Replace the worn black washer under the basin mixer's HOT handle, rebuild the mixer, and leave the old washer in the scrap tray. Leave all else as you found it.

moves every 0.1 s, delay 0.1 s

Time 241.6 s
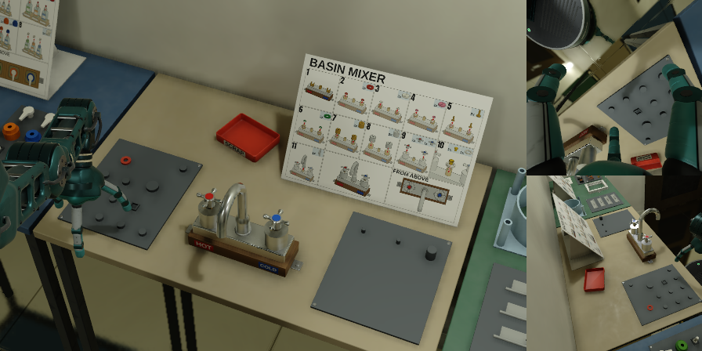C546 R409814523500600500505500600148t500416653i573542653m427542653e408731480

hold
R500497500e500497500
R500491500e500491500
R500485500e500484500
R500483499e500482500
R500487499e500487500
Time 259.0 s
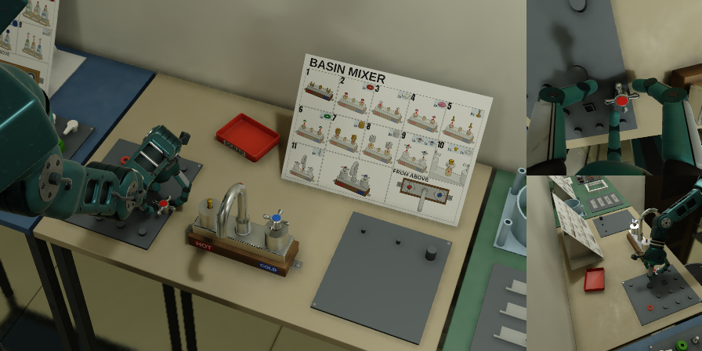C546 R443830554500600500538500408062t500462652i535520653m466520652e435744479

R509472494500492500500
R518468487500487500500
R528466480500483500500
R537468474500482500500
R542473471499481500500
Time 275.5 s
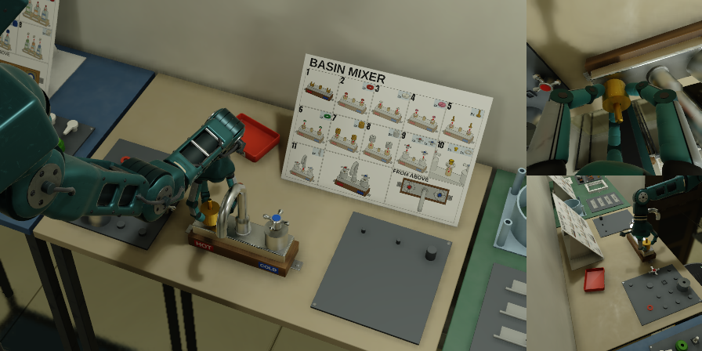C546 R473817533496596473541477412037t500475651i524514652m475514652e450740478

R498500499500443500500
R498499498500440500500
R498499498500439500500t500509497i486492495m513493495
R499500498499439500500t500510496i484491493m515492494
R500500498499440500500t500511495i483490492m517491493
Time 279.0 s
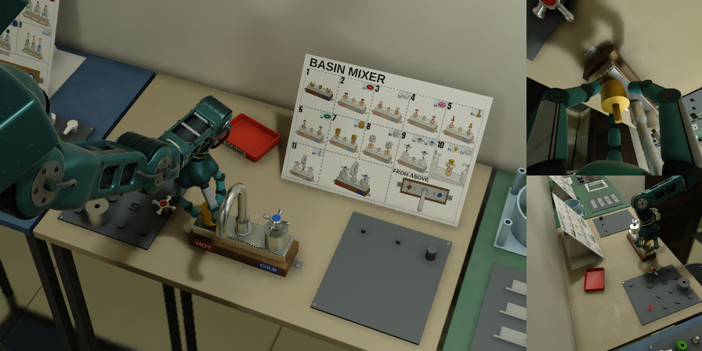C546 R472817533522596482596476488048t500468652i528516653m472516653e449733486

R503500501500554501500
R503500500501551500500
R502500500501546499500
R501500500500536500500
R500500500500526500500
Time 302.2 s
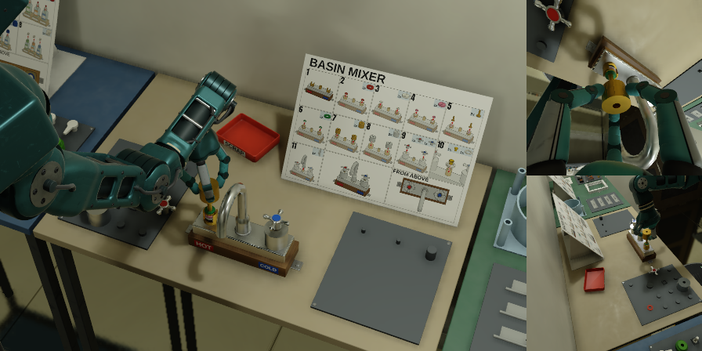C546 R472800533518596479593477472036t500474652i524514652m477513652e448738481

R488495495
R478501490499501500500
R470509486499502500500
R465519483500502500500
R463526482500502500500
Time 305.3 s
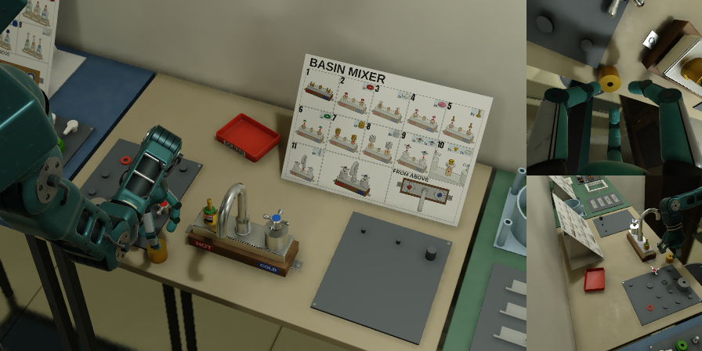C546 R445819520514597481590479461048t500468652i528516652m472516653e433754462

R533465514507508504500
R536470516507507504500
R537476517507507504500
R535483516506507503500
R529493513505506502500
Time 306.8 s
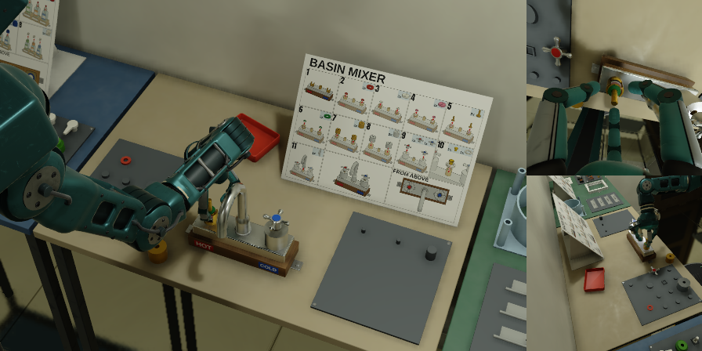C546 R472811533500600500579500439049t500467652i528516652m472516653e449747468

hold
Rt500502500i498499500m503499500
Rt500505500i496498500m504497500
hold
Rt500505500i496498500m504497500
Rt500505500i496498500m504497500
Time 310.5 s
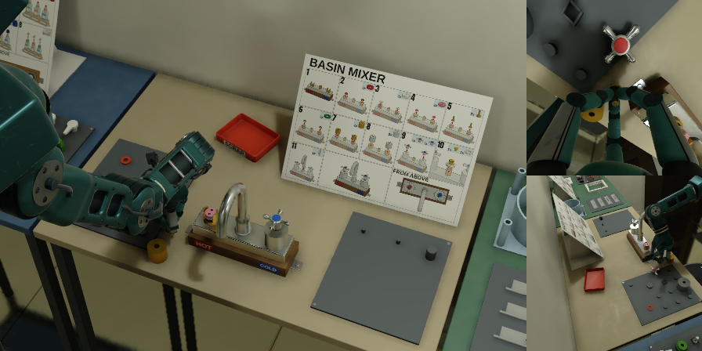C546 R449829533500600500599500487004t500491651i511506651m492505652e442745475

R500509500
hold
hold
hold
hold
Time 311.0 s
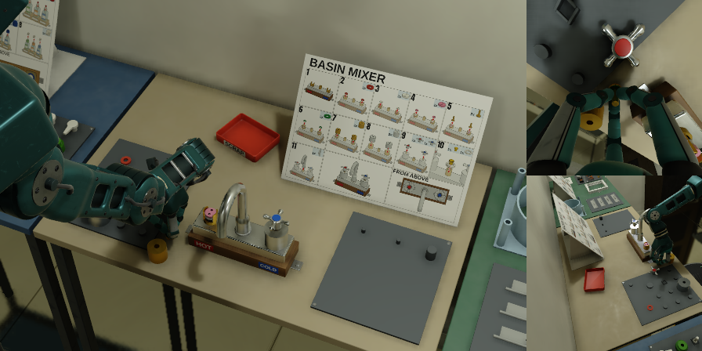C546 R449832533500600500599500487004t500491651i511506651m492505652e443743478

R500501500t500506497i492495496m509495495
Rt500501500i499500500m501500500
R500500500t500499500i501500500m499500500
R500498500t500498500i501501500m499501500
R500494500t500498499i502501499m498501499
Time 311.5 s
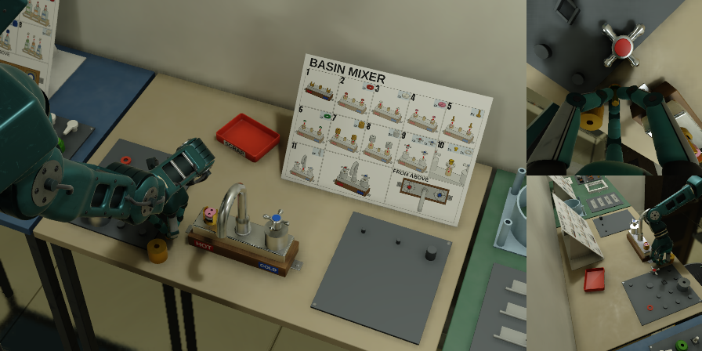C546 R449832533500600500599500487007t500489652i512507652m490505653e443743478

R500489500t500498499i502501499m498501499
R500484499t500491500i508504500m491505500
R501481499t500486501i512507501m487507501
R505476500500504500500i509505501
R512471501500507500500t500493501
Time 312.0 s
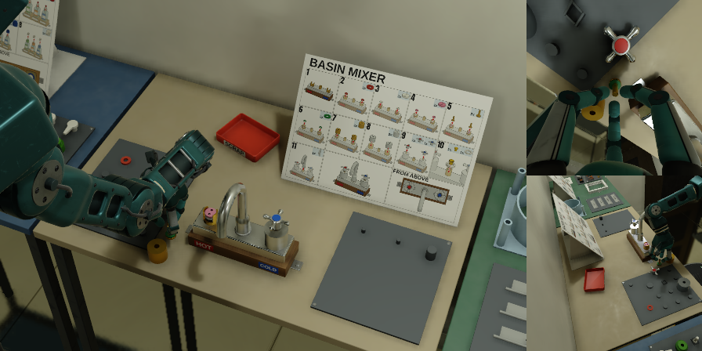C546 R450826533500600500599500487023t500480652i518511652m483510652e442746474

R523470501500510500500t500497500
R534471501500512500500
R537479502500512500500
R535488502500510500500
R525499501499507500500
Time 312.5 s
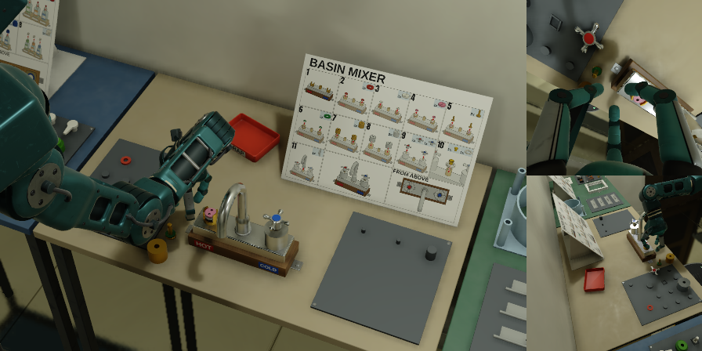C546 R462812534500600501595500469037t500473652i523513652m477514653e446746471

R515506501500505500500
R506511501
R501513500
R500513500
R500512500
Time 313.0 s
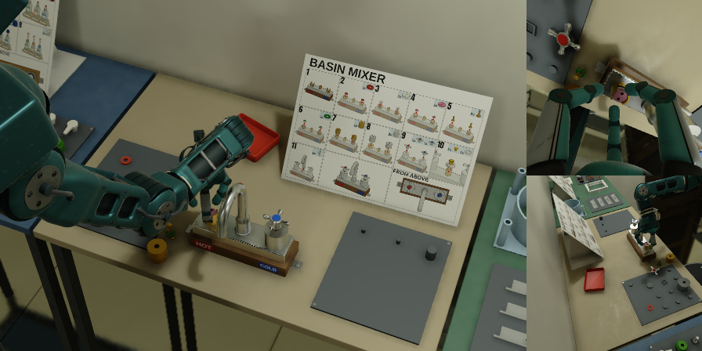C546 R470815534500600500592500462037t500473652i523513652m476514653e451743473

R500507500
hold
hold
hold
Ri496498501m504498501
hold
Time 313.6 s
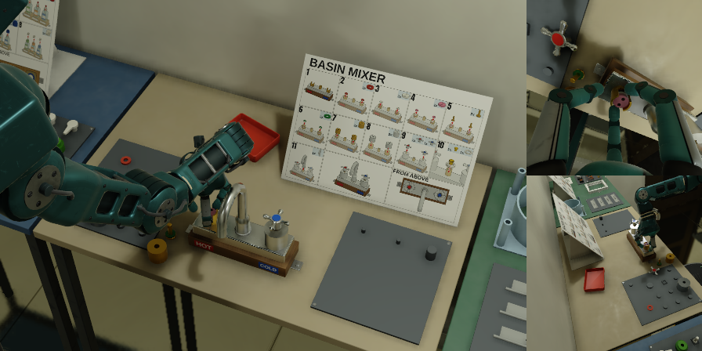C546 R470818534500600500592500462037t500473652i523513652m477514653e451743474

Ri496498501m504497501
Ri495497500m506497499
Ri494497499m507496498
Rm507496498
Ri494496499m507496498
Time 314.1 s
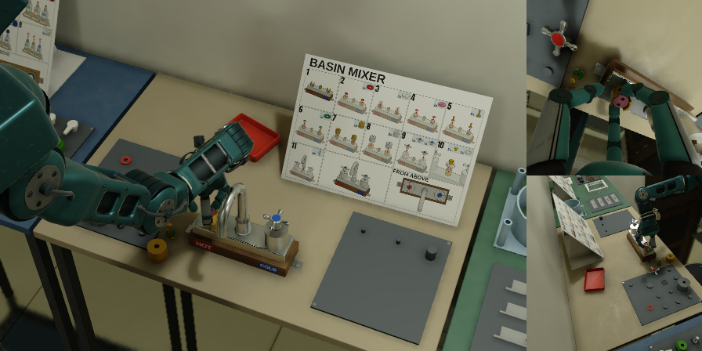C546 R470818534500600500592500462031t500473652i519511654m481511654e451743474

Ri493496498m508495497
Rm509495496
Ri491495496
hold
hold
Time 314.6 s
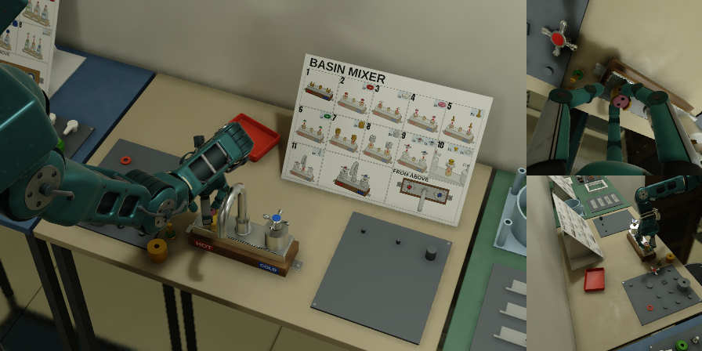C546 R470818534500600500592500462030t500473652i519511654m482510654e451743474

R501500500
R501499500
R501494500
R500490500
R500487499
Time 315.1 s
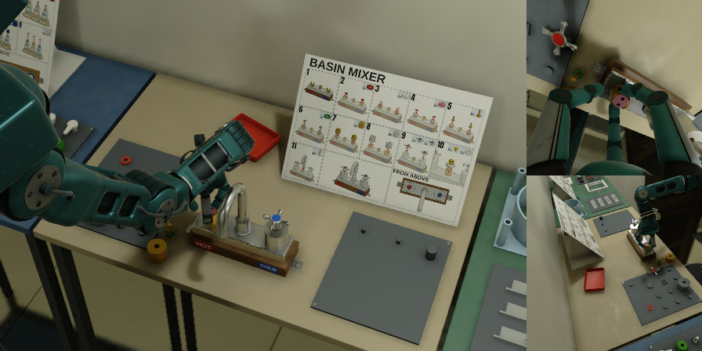C546 R470816534500600500592500462030t500473652i519511654m482510654e451743474

R499487499500501500500
R492489500500503500500
R483492501499506500500
R468498502499511500500
R456506503500516500500
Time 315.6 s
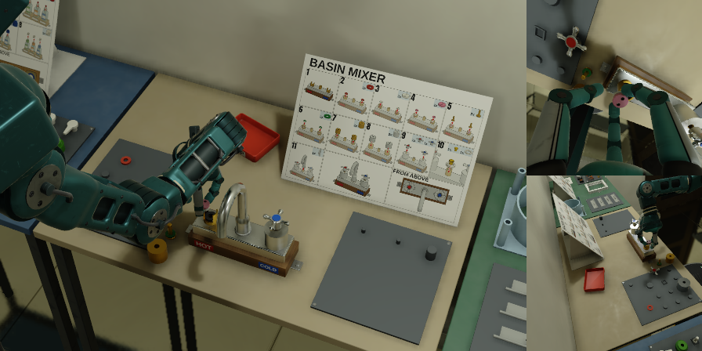C546 R466811534500600500590500456030t500473652i519511654m482510654e448746471

R447514502500518500500
R446519502500519500500
R450525502501519500500
R457529503501518500500
R471528502501514500500
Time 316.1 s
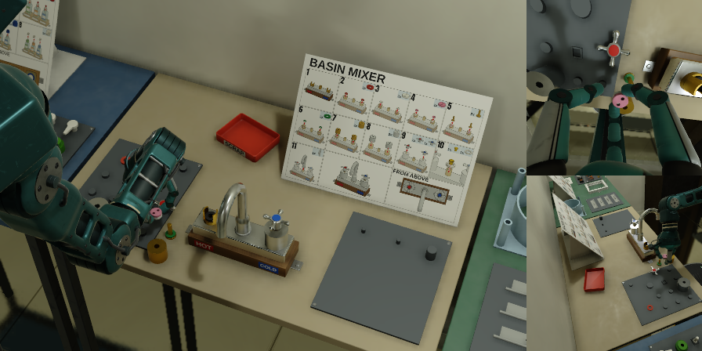C546 R439820535500600500570499429030t500473652i519511654m482510654e433755461

R484525501501510500500
R494519500
R499513500500502501500
R501510500
R501510499
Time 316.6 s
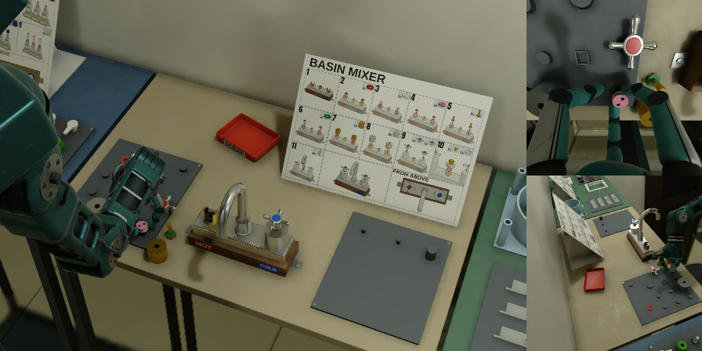C546 R433831536500600500561500421030t500473652i519511654m482510654e429756460

R500506500
hold
hold
R500501500i496498499m507496497
Ri499499500m502499499
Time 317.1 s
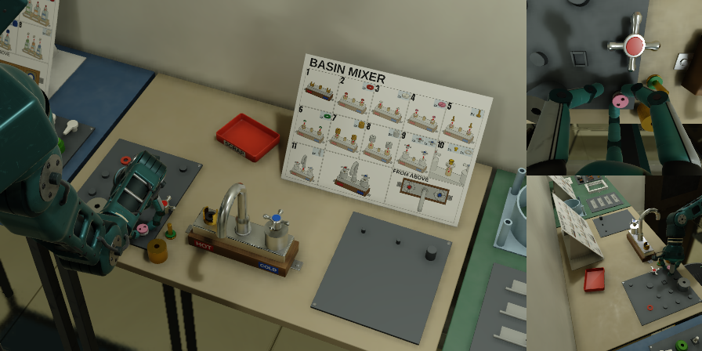C546 R433833536500600500561500421030t500473652i518511654m482510654e429755461

Ri501500500m499500500
Rt500498500m499501500
Rt500497500i501501499m498501500
Rt500496500i502501500m498501500
Rt500496500i504502500m496502500
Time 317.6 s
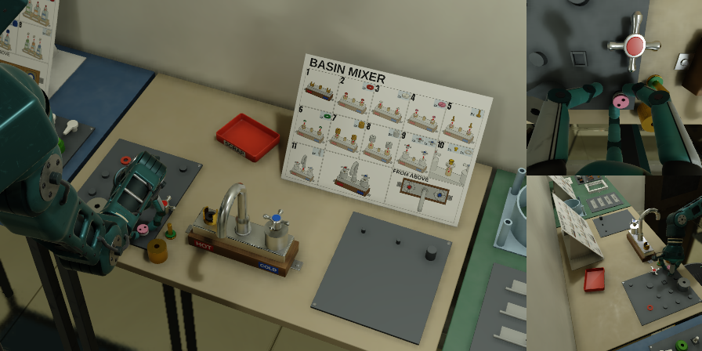C546 R433833536500600500561500421034t500471652i520512654m480512654e429755460

Rt500499500i503502500
Rt500501500i505503499m495503499
Rt500503500i503502499m497502499
Rt500503500i501501499m499501499
R500499500i500500499m500500499
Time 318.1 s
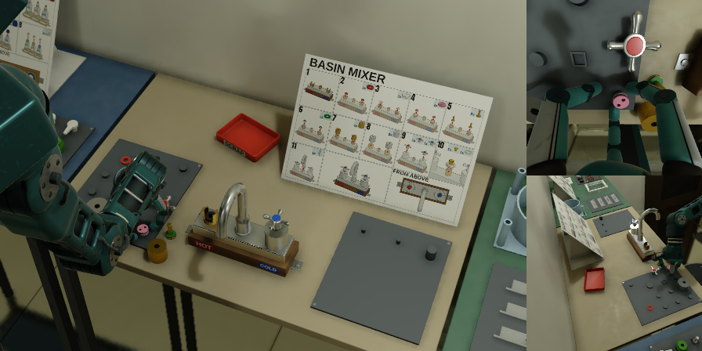C546 R433833536500600500561500421042t500470652i525515653m475515653e429755460

R500498500
R500495500
R500491500
R500489500
R500488500500499500500
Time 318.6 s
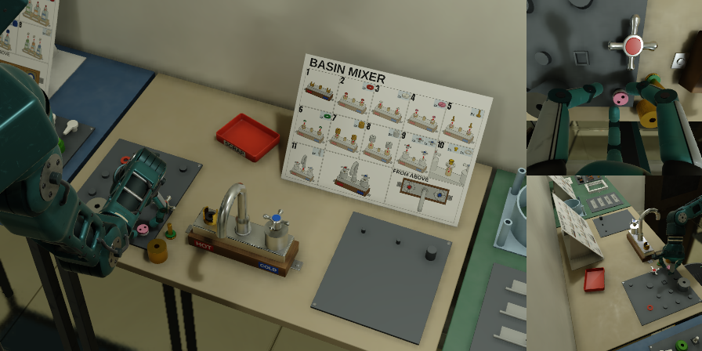C546 R433830536500600500561500421040t500472652i525514653m475514652e429756460

R502484499500495500500
R505481500500491500500
R508482500500489500500
R509486500500491500500
R506493500500495500500
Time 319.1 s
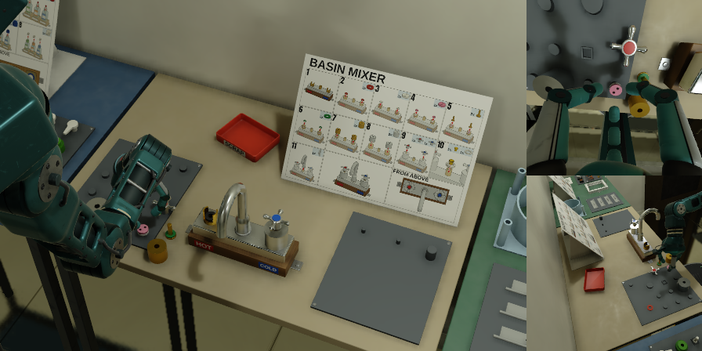C546 R435822535500600500570500429040t500472652i525514653m475514652e430756460

hold
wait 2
Rt500497501i502501501m498501501
Rt500484505i514508504m486508504
Rt500465505i531518504m469518504
Rt500455501i541524500m458524500
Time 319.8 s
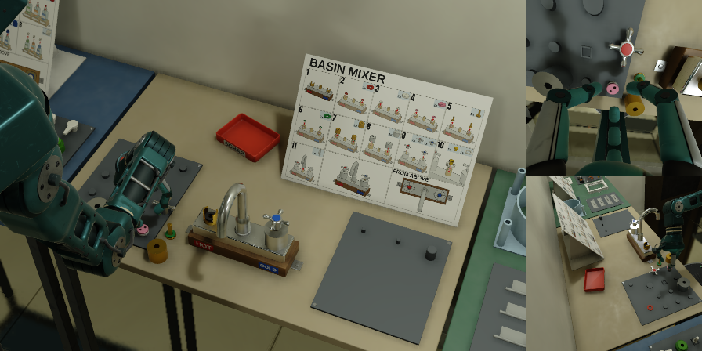C546 R436821536500600500572500431048t500467654i528516654m472516654e431755460

Rt500460496i536521496m464521496
Rt500476495
hold
hold
hold
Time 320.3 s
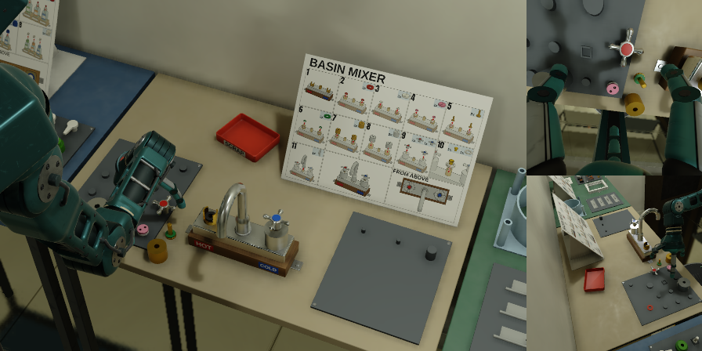C546 R436821536500600500572500431148t500416653i572542653m428542653e431755460

hold
R506497500500498500500t500511500i495497500m505497500
R512495499500496500500t500513500i490494500m510494500
R516495499500495500500i490494500m510494500
R516496499500495500500t500507499i491495499m509495499
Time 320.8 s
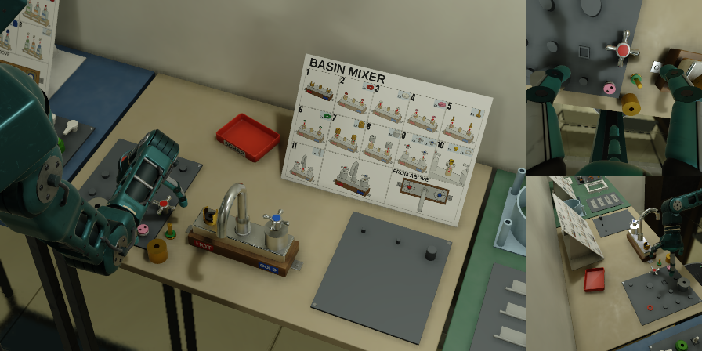C546 R439820536500600501574500433138t500424653i568539653m432539653e432755461

R516495499500495500500t500505500i491495500m509495500
R516495499499495500500t500505500i491495500m510494500
R516495500499495500500t500505500i490494500m510494500
R516496500500495500500t500507500i490494500m510494500
R516496499500495500500t500507500i490494500m510494500
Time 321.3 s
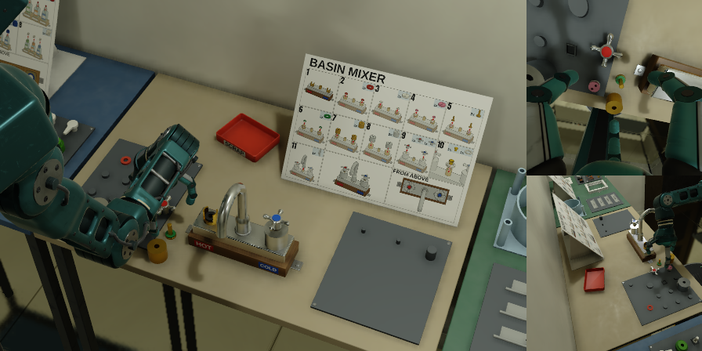C546 R447817535500600500580500440109t500434653i554531653m447531653e436753464

R517495499500495500500t500508500i490494500m510494500
R516496499500495500500t500508500i490494499m510494498
R516496499500495500500t500508500i490494494m510494493
R516496499500495500500t500508500i490494489m510494489
R517496499500495499500t500509500i489494485m511494486
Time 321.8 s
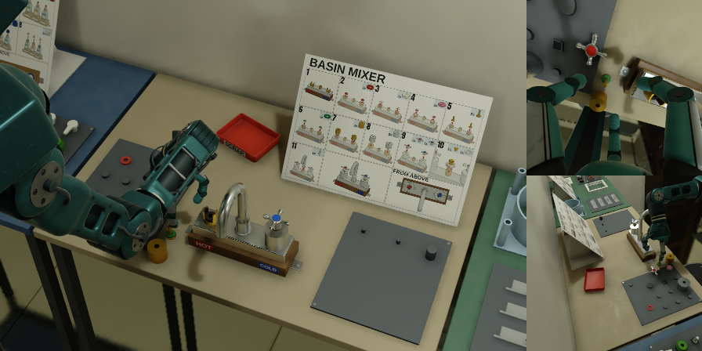C546 R456815535500600500585501448078t500446653i538522651m462522650e441750467

R517497499499495499500t500512494i490494489m510494490
R517498499499495500500t500512490i492496494m505497495
R517499500500495500500t500512486i497498498m502499498
R516500500500495500500t500511489i498499500m502499500
R515503499500495500500t500510493i499499500m502499500
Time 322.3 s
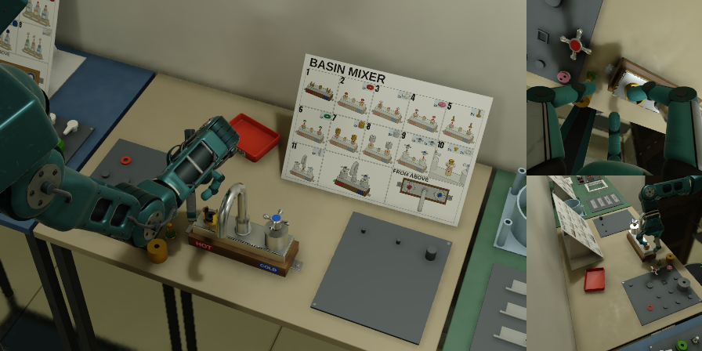C546 R465814534500600500590500456046t500463643i524514637m475515637e447747470

R512506499500495500500t500503502i497498499m503498499
R507509499t500494505i499500500m501499500
R502510500t500499499
R500511500t500502496
R500510500t500505496
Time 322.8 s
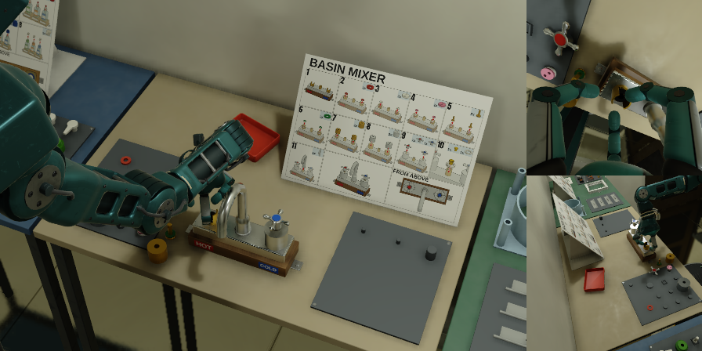C546 R470817534500600500592500462040t500467641i523513636m477513637e451743474

R500510500t500503498i499500499m501500499
R500510500t500502500i501500500m500500499
R500506500m500500499
R500502500t500501500m500500501
Rm500500501
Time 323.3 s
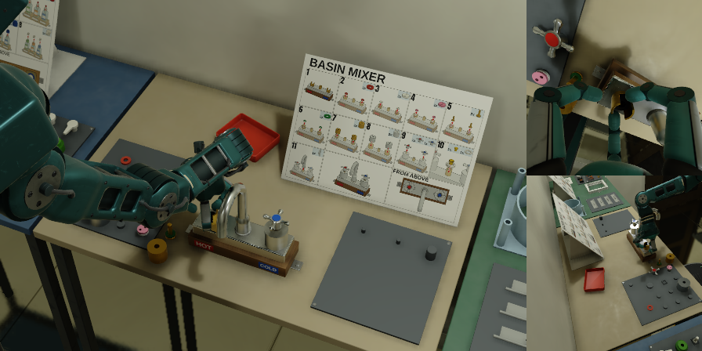C546 R470822534500600500592500462037t500473637i523513636m477513636e452741476

hold
hold
R500501500t500505500i496498500m505497500
hold
Ri496498500
Rt500503500i496498500m503498500
